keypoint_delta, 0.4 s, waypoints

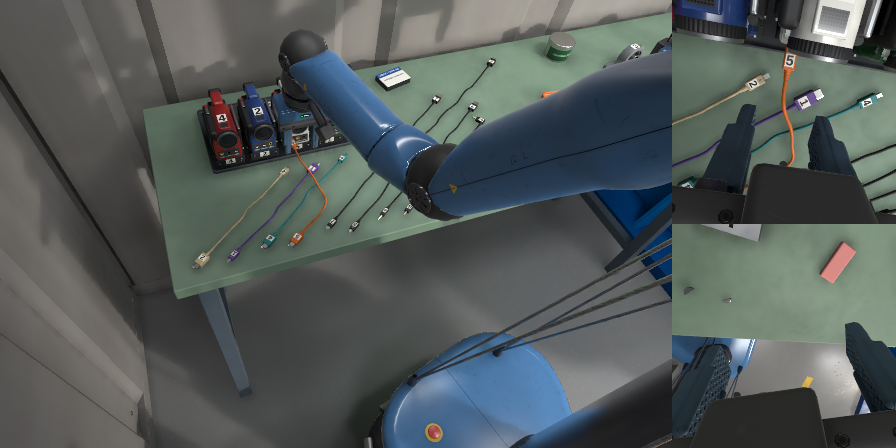R 688 640 794, 0 100 0, 83 0 56, 94. L -40 685 679, -5 99 13, 95 0 33, 44. Base. Camera 782, 4 82 57, 100 -5 0

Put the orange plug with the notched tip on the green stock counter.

R500500500 L492516517483500495517500507 B500500500
